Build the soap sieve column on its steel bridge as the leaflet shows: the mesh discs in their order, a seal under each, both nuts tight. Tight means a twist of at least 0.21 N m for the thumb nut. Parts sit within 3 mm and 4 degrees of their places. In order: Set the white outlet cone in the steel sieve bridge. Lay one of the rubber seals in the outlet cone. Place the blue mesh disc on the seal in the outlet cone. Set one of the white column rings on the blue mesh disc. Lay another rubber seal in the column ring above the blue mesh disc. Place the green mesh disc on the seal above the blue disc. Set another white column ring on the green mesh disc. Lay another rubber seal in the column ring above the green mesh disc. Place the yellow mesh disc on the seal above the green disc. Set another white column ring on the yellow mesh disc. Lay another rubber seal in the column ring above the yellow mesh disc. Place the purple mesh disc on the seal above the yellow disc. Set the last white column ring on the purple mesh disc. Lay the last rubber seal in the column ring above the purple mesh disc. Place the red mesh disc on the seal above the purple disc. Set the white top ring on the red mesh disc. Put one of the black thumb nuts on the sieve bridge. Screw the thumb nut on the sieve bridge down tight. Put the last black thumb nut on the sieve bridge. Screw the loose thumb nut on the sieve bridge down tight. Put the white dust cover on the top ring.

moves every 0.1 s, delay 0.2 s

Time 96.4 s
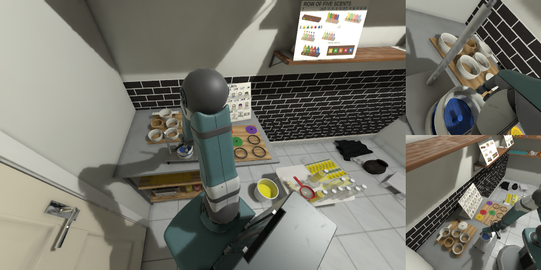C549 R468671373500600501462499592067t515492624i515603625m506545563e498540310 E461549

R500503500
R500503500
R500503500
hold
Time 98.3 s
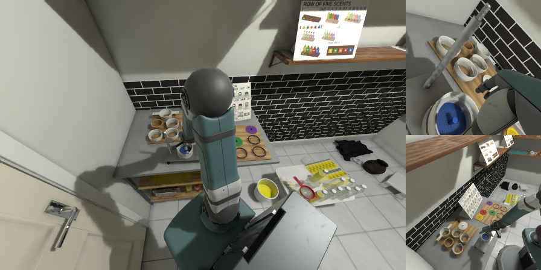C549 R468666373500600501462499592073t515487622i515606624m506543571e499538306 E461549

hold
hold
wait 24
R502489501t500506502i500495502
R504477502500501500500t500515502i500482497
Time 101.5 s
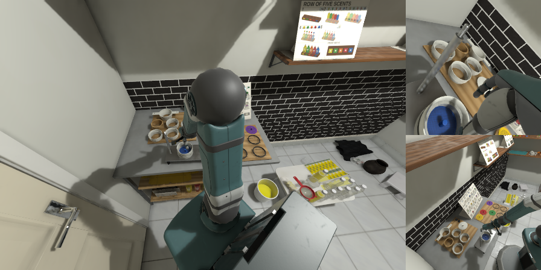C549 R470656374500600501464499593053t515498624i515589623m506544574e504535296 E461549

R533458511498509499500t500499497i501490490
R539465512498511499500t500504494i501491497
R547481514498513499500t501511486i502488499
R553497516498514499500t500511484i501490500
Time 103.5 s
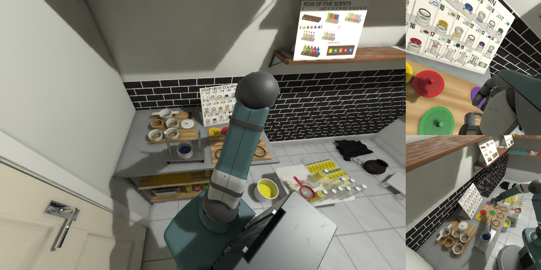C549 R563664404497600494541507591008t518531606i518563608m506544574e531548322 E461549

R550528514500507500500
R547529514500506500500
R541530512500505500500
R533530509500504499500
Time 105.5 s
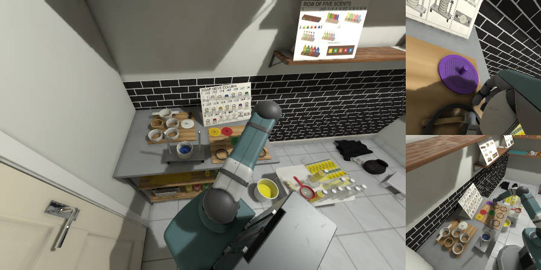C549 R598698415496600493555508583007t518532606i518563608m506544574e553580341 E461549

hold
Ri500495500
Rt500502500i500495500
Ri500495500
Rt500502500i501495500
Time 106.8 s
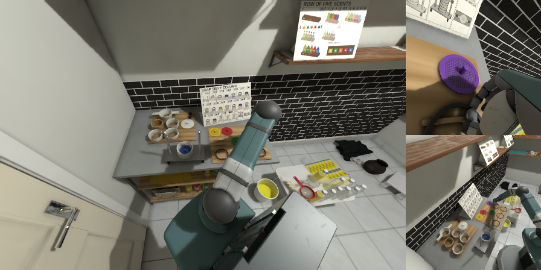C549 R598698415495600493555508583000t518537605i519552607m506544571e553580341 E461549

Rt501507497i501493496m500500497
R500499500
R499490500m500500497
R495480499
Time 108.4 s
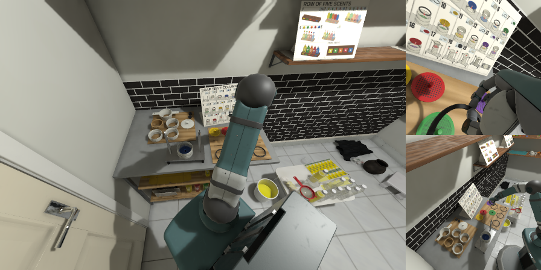C549 R558664408497600491536510593000t518538605i521552607m506544563e530550325 E461549

R448483499499490500500
R447486500500490501500
R445491500500489500500
R444495499501489500500
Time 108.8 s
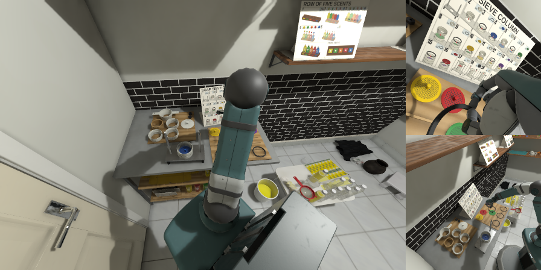C549 R537656407498599490522510597000t518538605i521552607m506544563e521544319 E461549

R444497499502489500500
R444500498502489500500
R444502497502488501500
R444504495502488501500
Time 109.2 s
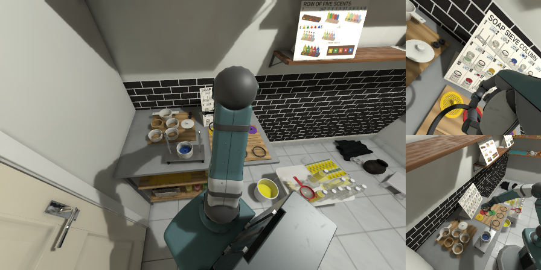C549 R515654407500600492505508600000t518538605i521552607m506544563e514541316 E461549

R445505493502489501500
R445506491502489501500
R447508485502488501500
R450510479503489501500
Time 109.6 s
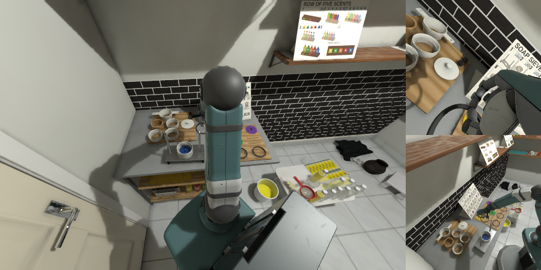C549 R492655405501600495488505599000t518538605i521552607m506544563e507541315 E461549

R455511471503489501500t502507497m500501499
R461512465503490501500
R470513465503492502500
R477516469502493502500
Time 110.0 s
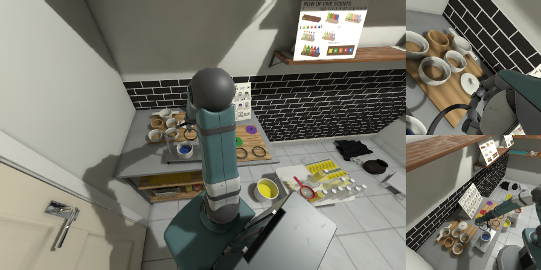C549 R473660395501600499471501596000t518538605i521552607m506545563e501541313 E461549

R485517479
R492516489500498501500
R496510496
hold
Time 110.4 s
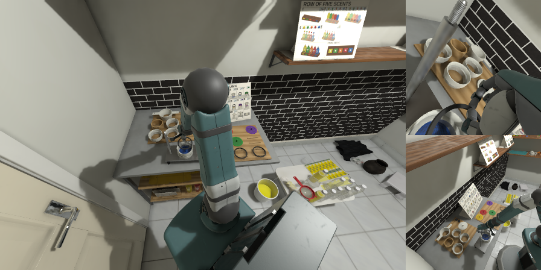C549 R465666384499600502464498593000t518538605i521552608m506545562e498541312 E461549

hold
hold
R499501499501499500500
R498503498503498500500
R498505498503498501500
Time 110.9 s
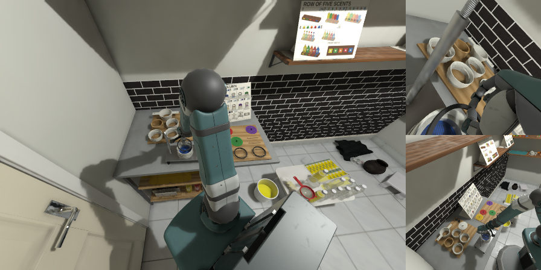C549 R464668383499600502463498593000t518538605i521552608m506545562e497542313 E461549

R499507499
R500510499
R500512499
R500512499501500500500
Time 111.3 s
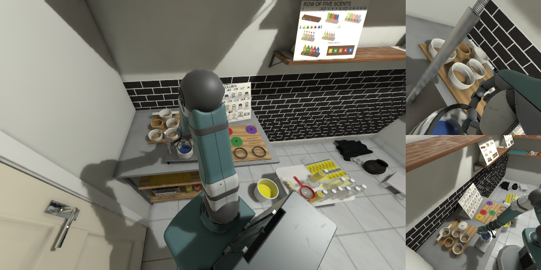C549 R464670383498600505462494592000t518538605i521552608m506545562e496542315 E461549

R501510498
R501506498500500500500t503507496
hold
hold
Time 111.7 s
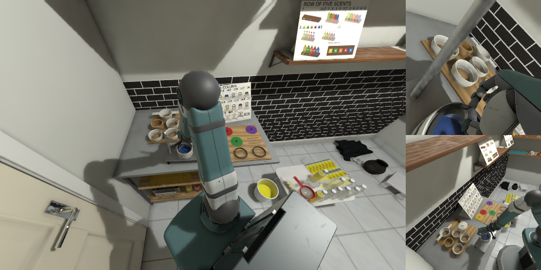C549 R464675382498600506461494592000t518538605i521552608m506545562e494545319 E461549

Rt501504498i500496498
Rt499500500i500499500
Rt499498500i500502500
Rt500496501i500504500
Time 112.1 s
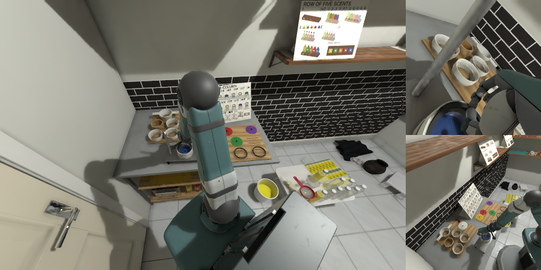C549 R464675382498600506461494592000t519537605i521552608m506545562e494545319 E461549

Rt500494501i500510500m500499503
Rt500493501i498511500m500498507
Rt499498500i497510500m500499509
Ri497505500m500499507
R500496500i498499500m500500505
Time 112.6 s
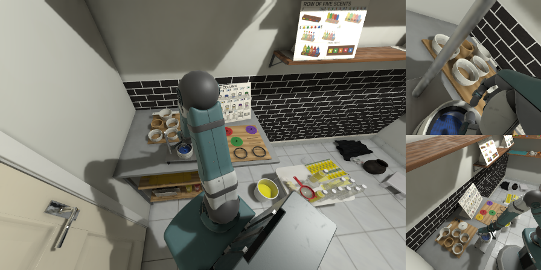C549 R464675382498600506461494592006t519531606i521561607m506544565e494545319 E461549

R500489500
R500484500m500501502
R500483500
R500487500
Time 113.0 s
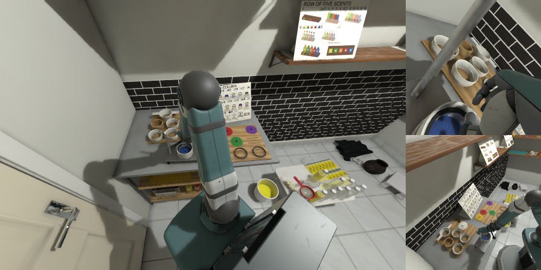C549 R464673382498600506461494592007t518531606i518564608m506543573e495544317 E461549

hold
R500499500
hold
hold
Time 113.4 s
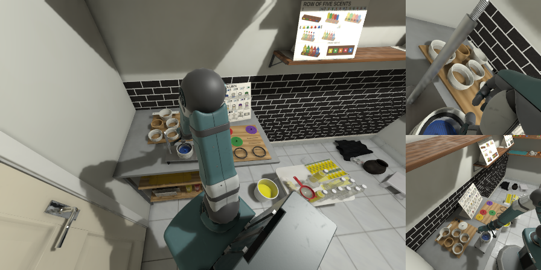C549 R464668382498600506461494592007t518532606i518563608m506544574e496541313 E461549

R502490502t500496500i500503500
R505480506499502499500
R513474514497504499500
R522474521495507498500
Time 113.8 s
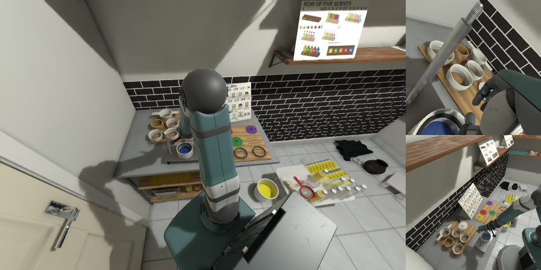C549 R464667382498600506461494592008t518531606i518563608m506544574e497541311 E461549

R532478525495509498500
R541484526496511499500
R547493522498512499500
R551501517499512500500
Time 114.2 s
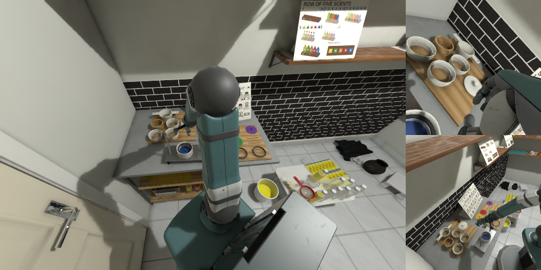C549 R475655391501600499472501596012t518528606i518566608m506544574e502538307 E461549

R553506513500512500500
R554509510501512500500
R554511508502512500500
R554513506502512500500
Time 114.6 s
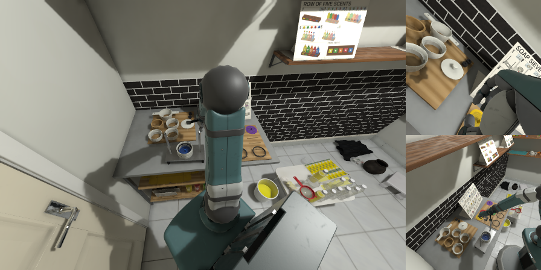C549 R495656398500600498491502600012t518528606i518566608m506544574e507539310 E461549

R554516505502512499500
R553519505502511499500
R551521504502511499500
R551522503503511499500
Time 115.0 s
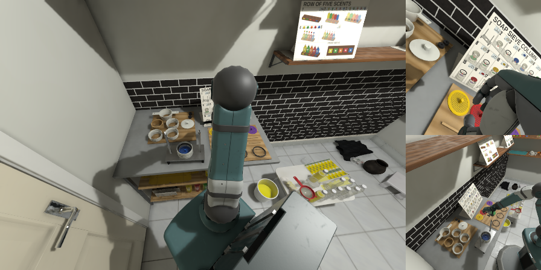C549 R517662401500600500509500600012t518528606i518566608m506544574e513541315 E461549

R550523502503510499500
R550524502502510499500
R550525502502510499500
R548525502502509499500
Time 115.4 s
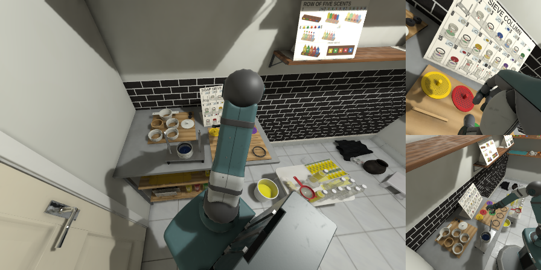C549 R538671403500600503524497597012t518528606i518566608m506544574e521546323 E461549

R541525501501508499500
R533524501501506499500
R522522500501504499500
R512518499
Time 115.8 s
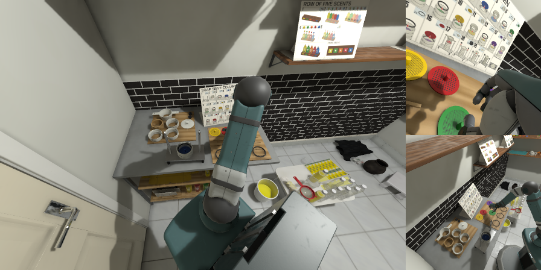C549 R556681404501600505537495593012t518528606i518566608m506544574e530554330 E461549

R505510499
hold
hold
hold
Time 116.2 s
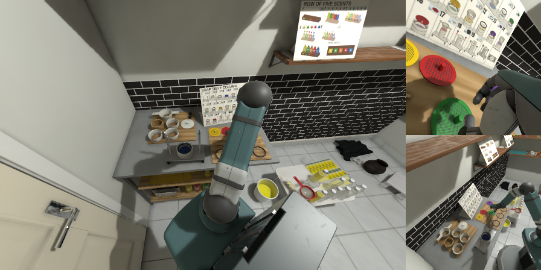C549 R560688404502600505539494592012t518528606i518566608m506544574e535559335 E461549

R500510500
R500519500
R500521500
R500517500
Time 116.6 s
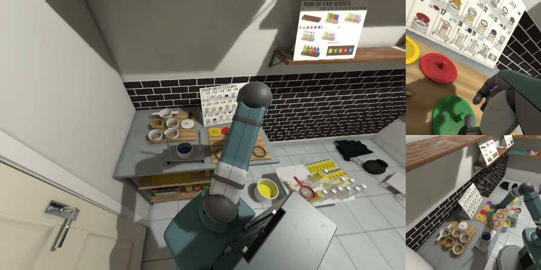C549 R560690404502600505539494592012t518528606i518566608m506544574e535560336 E461549

R500510500
hold
hold
hold
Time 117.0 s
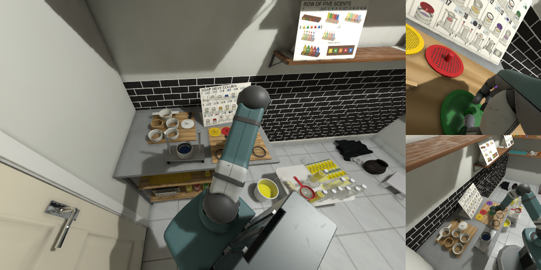C549 R560696404502600505539494592012t518528606i518566608m506544574e537565339 E461549

Rt500505500i500495500
hold
Ri500495500
Ri501495500
Rt500501500i501495500
Rt500498500i501495500
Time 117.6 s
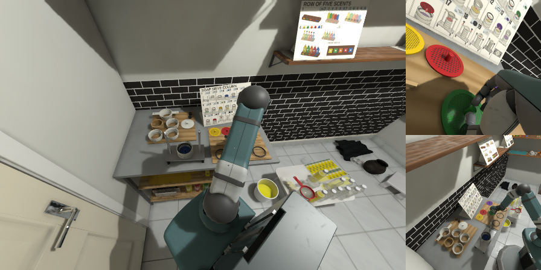C549 R560696404502600505539494592006t518532606i518562608m506544574e537565340 E461549

Rt500496500i501495500
Rt500500499i500499499
Rt500504499i500498498m500500498
Rt500508498i500496497m500500497
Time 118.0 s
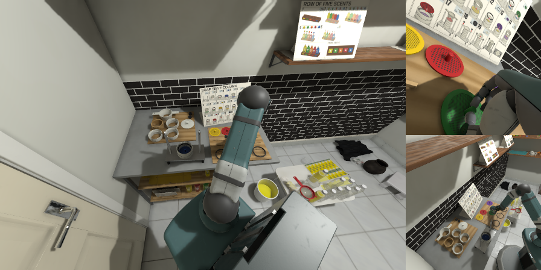C549 R560696404502600505539494592004t518531606i519556608m506544574e537565340 E461549

Ri501495497m500500497
Rt500507498i501493497m500500497
Rm500500497
Rt501506497m500500497
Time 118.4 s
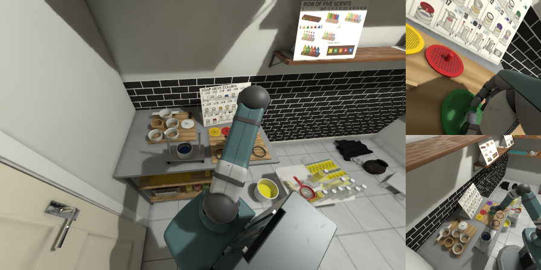C549 R560696404502600505539494592001t518534606i519556607m506544572e537565340 E461549

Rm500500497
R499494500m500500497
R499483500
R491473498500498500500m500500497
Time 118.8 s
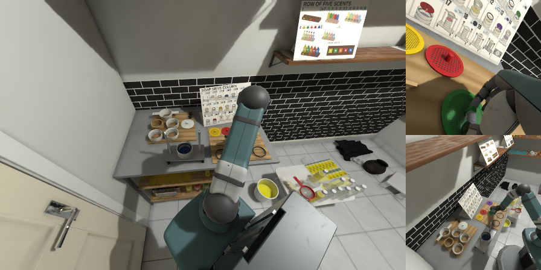C549 R560696404502600505539494592001t518534606i519556608m506544568e537565340 E461549

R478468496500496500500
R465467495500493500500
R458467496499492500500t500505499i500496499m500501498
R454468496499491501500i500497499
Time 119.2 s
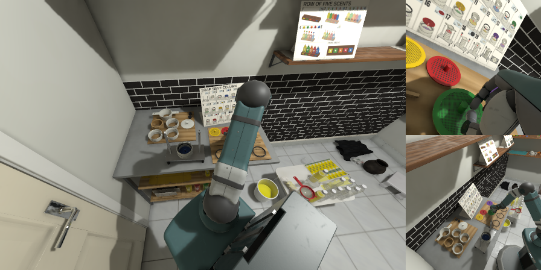C549 R556686403502600506536494593000t518537604i519552606m506544565e533557334 E461549

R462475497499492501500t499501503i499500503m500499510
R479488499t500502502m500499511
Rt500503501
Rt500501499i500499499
